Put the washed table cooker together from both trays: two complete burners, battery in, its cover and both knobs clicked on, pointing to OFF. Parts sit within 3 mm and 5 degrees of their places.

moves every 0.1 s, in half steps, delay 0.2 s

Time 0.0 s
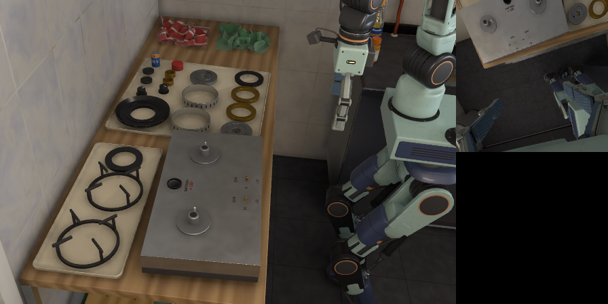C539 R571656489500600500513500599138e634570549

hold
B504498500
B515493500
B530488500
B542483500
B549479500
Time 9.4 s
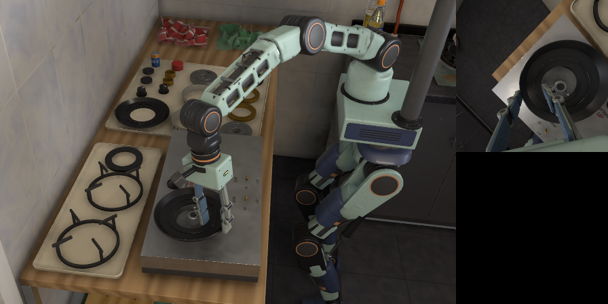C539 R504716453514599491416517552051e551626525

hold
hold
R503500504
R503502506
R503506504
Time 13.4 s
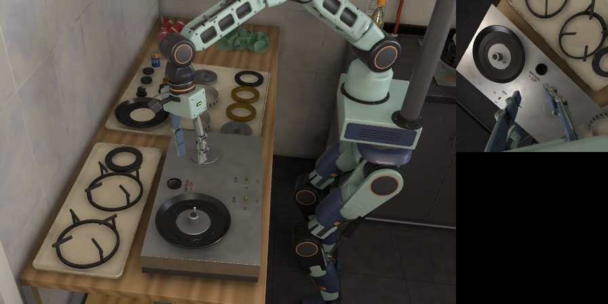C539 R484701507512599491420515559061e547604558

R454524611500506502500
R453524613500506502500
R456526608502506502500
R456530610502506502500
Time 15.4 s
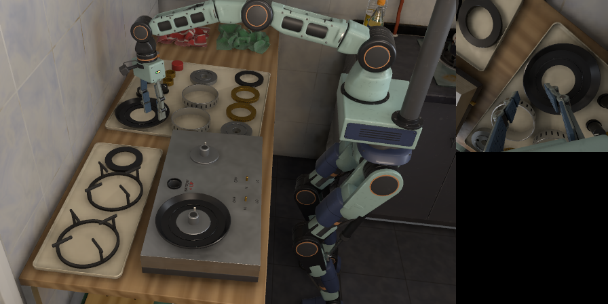C539 R450733593509599491428512569064e529641592

R496526499
R498530498
R500528500
R500522500
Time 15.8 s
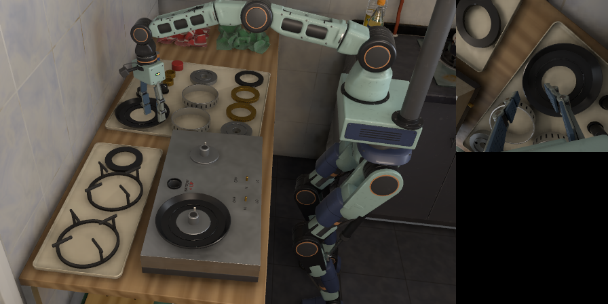C539 R449736593509599491429512569064e528645592

R500518500500500500479
hold
hold
hold
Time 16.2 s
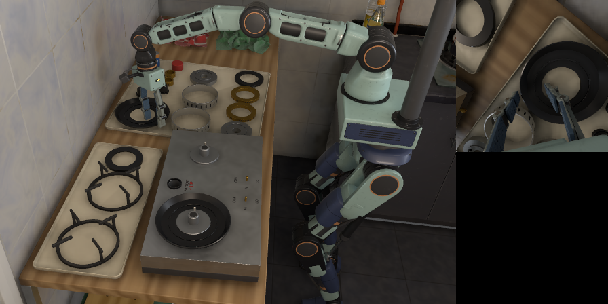C539 R449740593508599491428512569062e528647592

hold
hold
R502500498500500500492
R502484498
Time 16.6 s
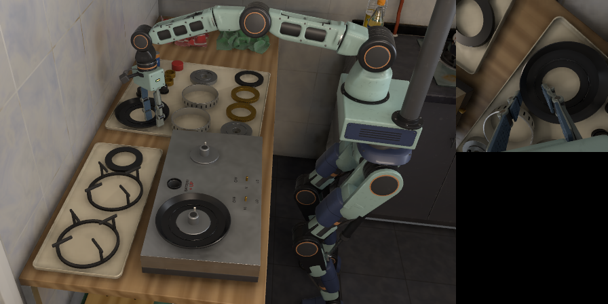C539 R449740593508599492428512569050e528647592

R500464500
R500448500
R502442498
R511442486
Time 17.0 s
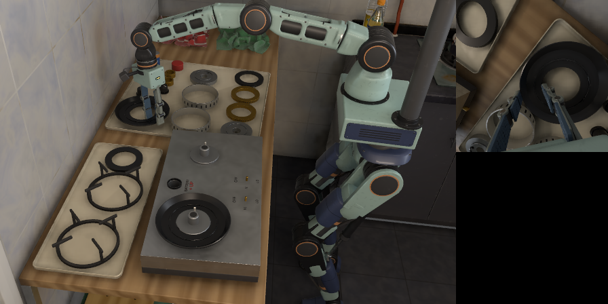C539 R449735593508599491428512569050e529642592

R523444471
R537440450500500498500
R550436433
R559440425
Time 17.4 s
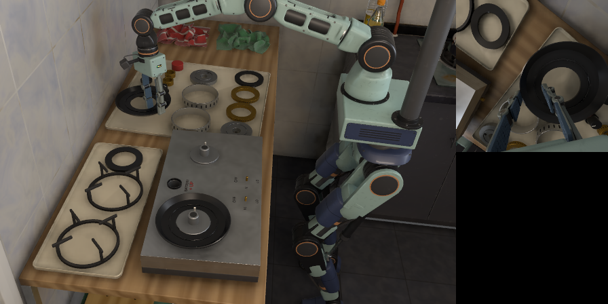C539 R453723588508599491429512569050e533627590

R564446420500500498500
R567450414
R567454414
R569460413497500496500
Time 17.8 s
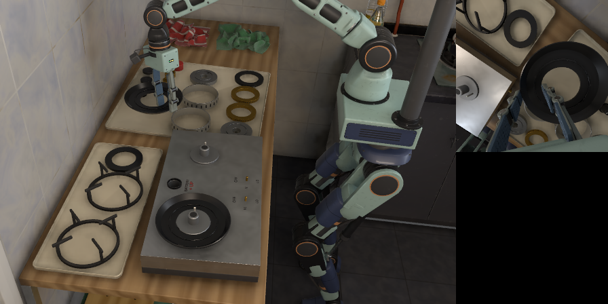C539 R466710571509599491429513569050e543606584

R569464413
R568470409
R571476405
R573488406498500498500
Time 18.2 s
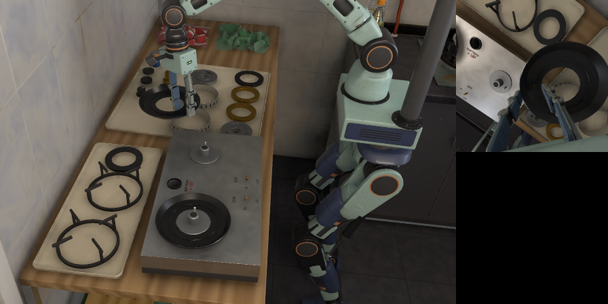C539 R481702552510599490429514569050e553594577

R570498411497500496500
R565512414
R558528423
R546542442
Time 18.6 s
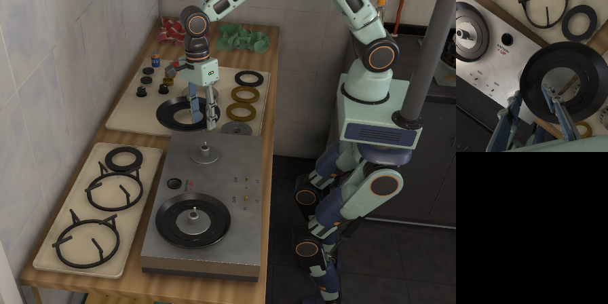C539 R496700531511599489429516569050e560588569

R532552457
R517552474
R508546488
R504534497
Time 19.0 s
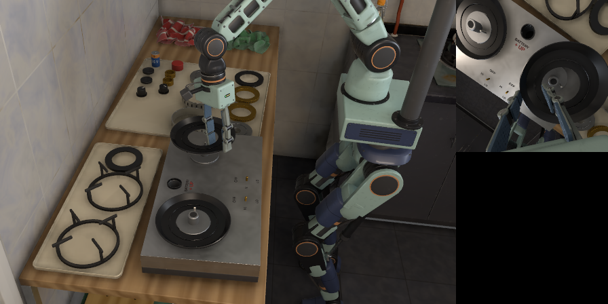C539 R506710519512599489429516569050e559590564

R502520500
R502508500500500500500
R500502500
hold
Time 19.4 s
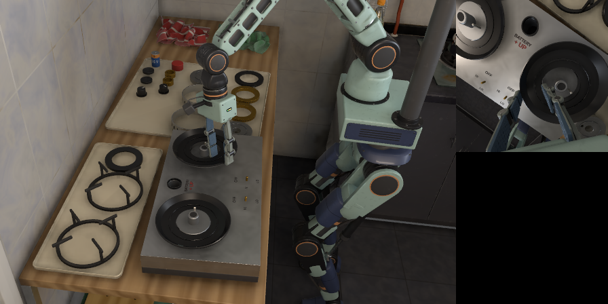C539 R506716518512599489429517569050e557592564

hold
hold
R496500501
R496500499498500502500
R498504500
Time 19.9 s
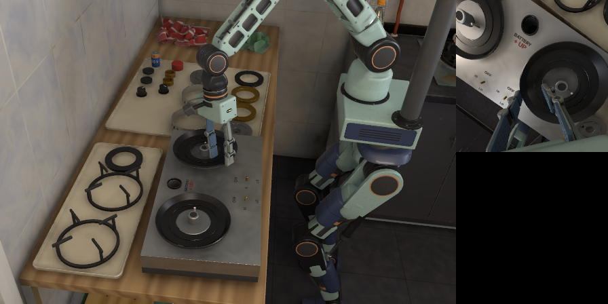C539 R506716518512599489429517569050e556592564

R500508500
R500510500
R498510500
R500510500
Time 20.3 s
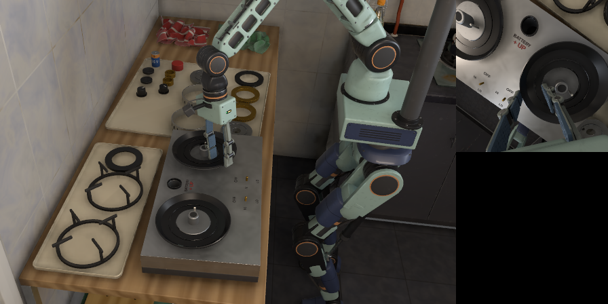C539 R506718518511599488429517568050e556593564

R500508500
R500506500
R500504500
R500500500500500500500
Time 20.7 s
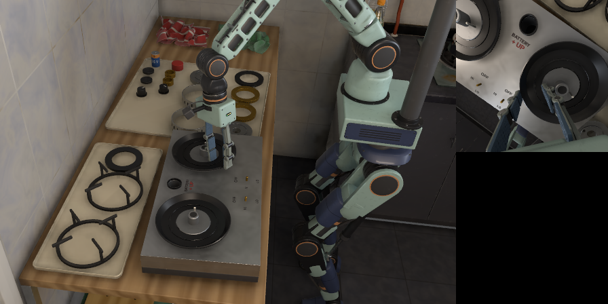C539 R506719518511599488429516569050e555594563

hold
hold
hold
hold
hold
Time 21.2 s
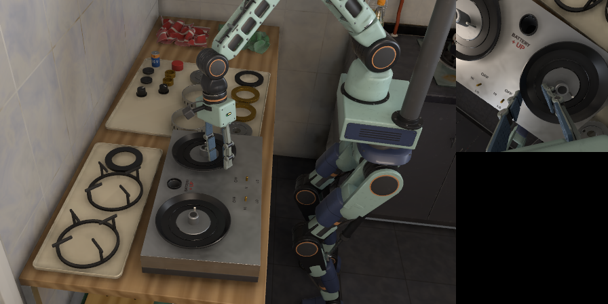C539 R506719518511599488429516569050e555594564

R500500500500500500510
R500500500500500500508
hold
hold
hold
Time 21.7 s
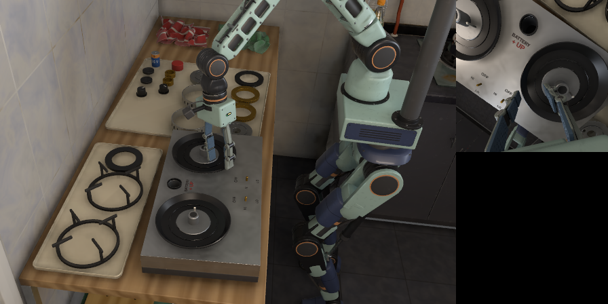C539 R506719518511599488429516569059e555594564

hold
R500480500
R501456504
R498442521500502500500
R495440540500506500507
R493444567502508500500
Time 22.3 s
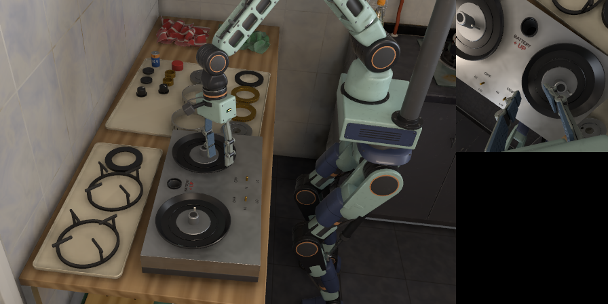C539 R506713519511599488429516569059e559590565

R489454592502510502513
R487470611502514502500
R487484621502518502509
R485494623504520501500
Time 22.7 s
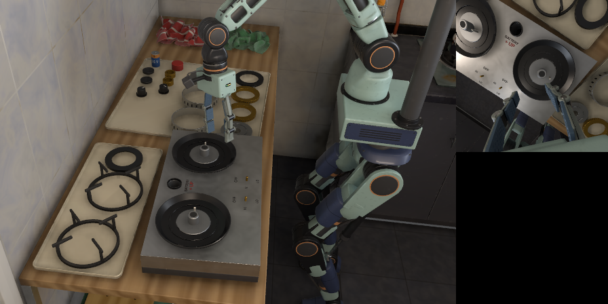C539 R504702536509599488434515574073e566583574

R485500623504520501509
R484508625504522501500
R483512623504522501510
R485516623506522501500
